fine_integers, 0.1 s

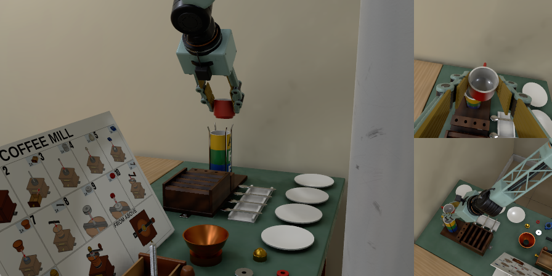R 1024 347 238, 68 -16 -72, -24 -97 -1, 59. Base. Camera -204 278 454, 96 9 -25, 9 -100 -1
102406,34731,23780,28194,-3485,11400,5882,0,0,0

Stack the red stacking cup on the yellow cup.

104090,36103,22724,27460,-3746,12476,5126,-1,14,3
